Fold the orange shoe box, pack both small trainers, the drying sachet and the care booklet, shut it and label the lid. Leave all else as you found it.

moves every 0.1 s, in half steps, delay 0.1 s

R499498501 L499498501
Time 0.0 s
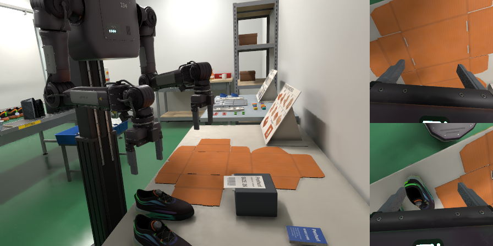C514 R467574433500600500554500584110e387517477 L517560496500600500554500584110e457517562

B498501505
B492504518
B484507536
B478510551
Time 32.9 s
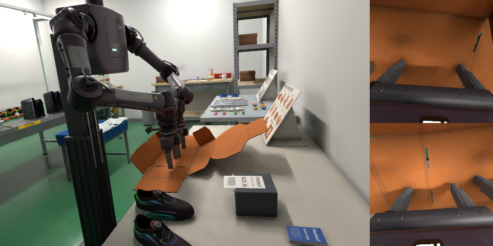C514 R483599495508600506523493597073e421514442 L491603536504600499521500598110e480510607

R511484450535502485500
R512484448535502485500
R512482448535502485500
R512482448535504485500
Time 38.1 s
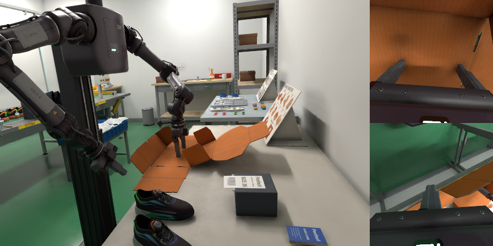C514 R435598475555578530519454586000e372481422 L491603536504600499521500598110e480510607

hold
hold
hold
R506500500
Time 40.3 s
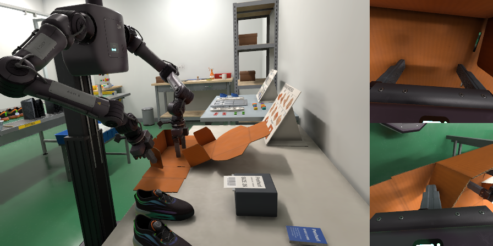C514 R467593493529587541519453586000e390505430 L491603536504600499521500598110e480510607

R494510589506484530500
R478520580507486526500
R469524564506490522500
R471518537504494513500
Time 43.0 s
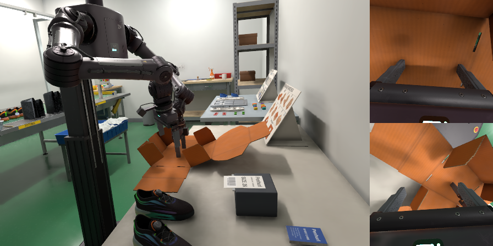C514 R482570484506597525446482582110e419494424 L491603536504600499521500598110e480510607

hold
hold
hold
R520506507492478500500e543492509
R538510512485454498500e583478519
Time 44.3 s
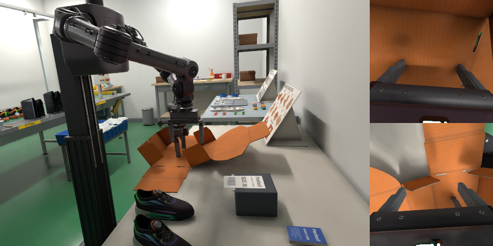C514 R500576489500600501403500523110e453482439 L491603536504600499521500598110e480510607

R467514508
R446494512
R426494513501500504500
R420498516504500513500e491494487
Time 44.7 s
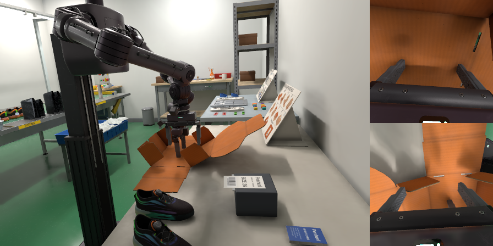C514 R492576491502600500402502522110e449483435 L491603536504600499521500598110e480510607

R420502516506500527500e511480501
R427506515507500534500e522476510
R444512510504500526500
R464518505502500511500
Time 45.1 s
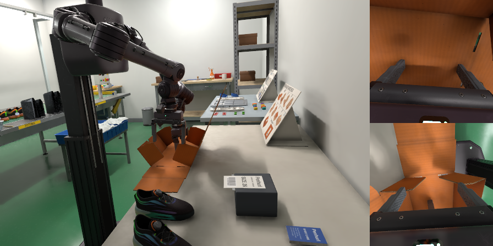C514 R478575495489599502403489521110e450479435 L491603536504600499521500598110e480510607

R486518499499500496500
R507514496498502486500
R524512494496502484500
R530512494496500484490
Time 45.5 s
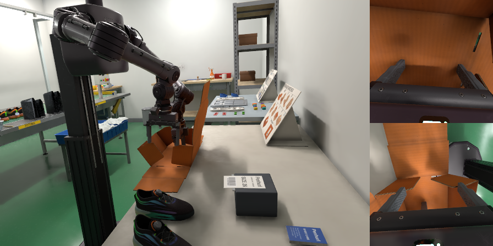C514 R475577495494600501403494522110e449479434 L491603536504600499521500598110e480510607

R520514498
R507518505500500497479
R501518510
R498516510500502500489
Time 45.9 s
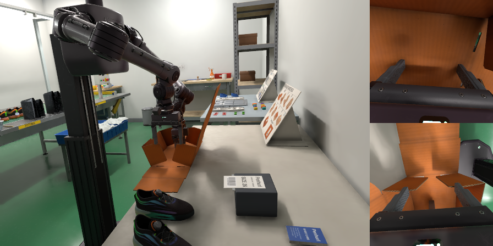C514 R479577495500600500402501521089e449480434 L491603536504600499521500598110e480510607

R498518510
R500516508501500501492
R500518508
R500518508501500501492
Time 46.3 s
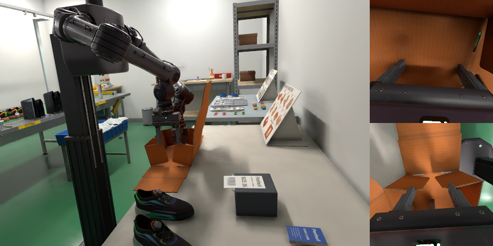C514 R480578498501600500402501521068e451481436 L491603536504600499521500598110e480510607

R498520510
R500518508500502503491
R498518507
R501516507500500500500
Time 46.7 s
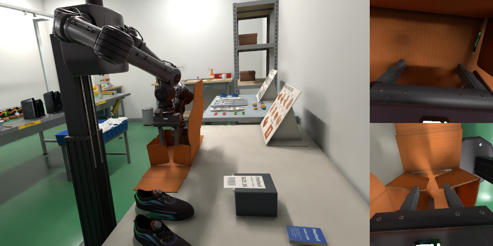C514 R480580500500600500402500521049e452482438 L491603536504600499521500598110e480510607

R500516503
hold
hold
L501478501499500499490
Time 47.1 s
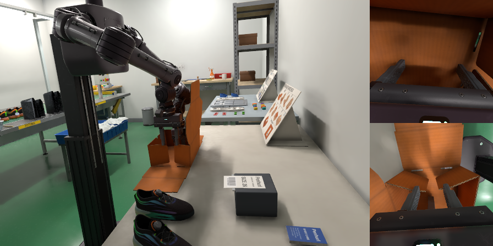C514 R481580501501600500402501521049e453482439 L491603536504600499521500598110e480510607

L501434501499500496500e513482518
L500400500497500494500e523468517
L495396507497500494500e525464518
L496412525493500495500e515466546
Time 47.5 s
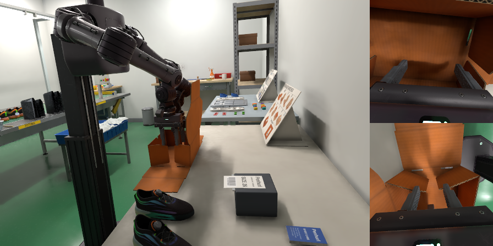C514 R481580501501600500402501521049e453482439 L491587536506600498521501598100e484504611

L502432547486500497500
L508454571479498498500
L510468588475498496500
L510478597473498494500
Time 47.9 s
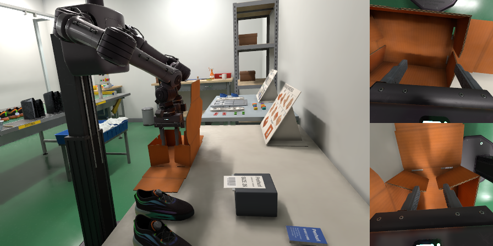C514 R481580501501600500402501521049e453482439 L492575545509599488521510597100e481499627

L507486597478498490500
L500500595484498482500
L494514595491496476500
R495512494 L490524596497494470500
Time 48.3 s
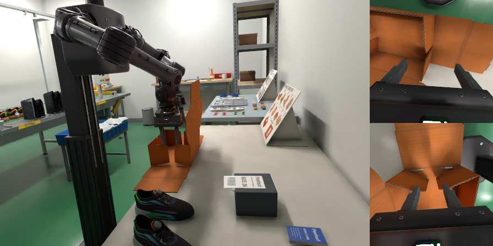C514 R481580501501600500402501521049e452482439 L493573570520594471521524595100e458480661

L490526596497492467500
L488528597499492466500
L488530597500492465500
L483538594502490466500
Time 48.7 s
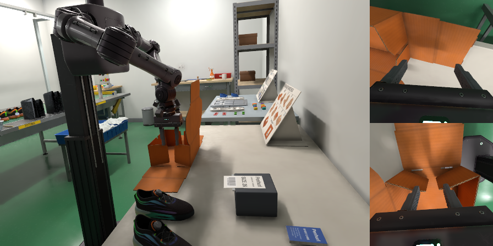C514 R481580501501600500402501521049e452482439 L491579591543586472522520596100e447468668

L475548585504490466500
L465558572509488465500
L457564563513486467500e488600475
L452568560514486468500
